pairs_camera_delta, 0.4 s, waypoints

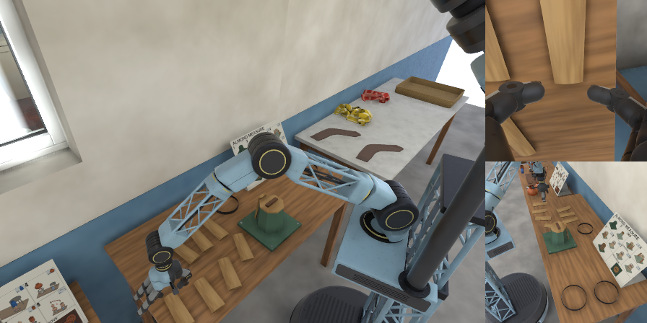R -276 496 1129, -2 79 61, -86 30 -41, 52, tips 0 -39 161, 30 122 159, 0 37 163, -30 120 161. Base. Camera 1130, 2 -81 -59

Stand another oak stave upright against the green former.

position x=-4 y=+6 z=+1 rotation rx=-1.5 ry=-5.1 rz=-4.4 grip=-1 thumb thumb_x=+0 thumb_y=+0 thumb_z=+0 index index_x=+0 index_y=+4 index_z=-4 middle middle_x=+0 middle_y=+0 middle_z=+0 ring ring_x=+0 ring_y=+4 ring_z=-4 | base forward=+0 left=+0 turn_left=+0.0
